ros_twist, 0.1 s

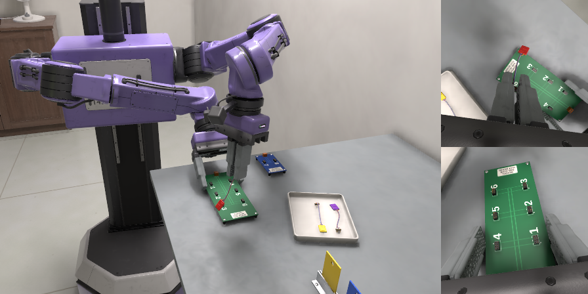R 501 235 21, 77 8 -63, 11 -99 0, 79. L 613 240 117, 11 -10 -99, -85 -53 -4, 9. Camera 1236 74 519, -86 18 -48, 20 98 1

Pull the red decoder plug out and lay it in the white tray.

right_twist: {linear: {x: 0.000, y: 0.000, z: 0.000}, angular: {x: 0.00, y: 0.00, z: 0.00}}
right_gripper: {position: 0.069}
left_twist: {linear: {x: 0.056, y: 0.143, z: -0.003}, angular: {x: -0.16, y: -0.12, z: 0.64}}
left_gripper: {position: 0.000}
